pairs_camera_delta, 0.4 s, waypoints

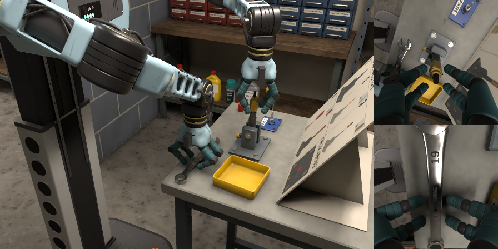R 24 110 956, 1 86 51, 89 22 -40, 29, tips 19 -22 109, 19 23 109, -19 23 109, -19 -23 109. L 180 -49 928, 1 86 50, 100 0 -2, 27, tips 19 21 131, 19 -22 131, -19 -21 131, -19 21 131. Base. Camera 575, -1 -86 -51

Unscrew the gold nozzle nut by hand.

R: position x=+0 y=+0 z=+0 grip=+1 thumb thumb_x=+0 thumb_y=-1 thumb_z=+0 index index_x=+0 index_y=+1 index_z=+0 middle middle_x=+0 middle_y=+1 middle_z=-1 ring ring_x=+0 ring_y=+0 ring_z=+0 | L: position x=-16 y=-5 z=+9 rotation rx=+0.7 ry=+51.8 rz=+30.6 grip=-1 thumb thumb_x=+0 thumb_y=+1 thumb_z=+1 index index_x=+0 index_y=+0 index_z=+0 middle middle_x=+0 middle_y=+1 middle_z=+0 ring ring_x=+0 ring_y=+0 ring_z=+0 | base forward=+0 left=+0 turn_left=+0.0
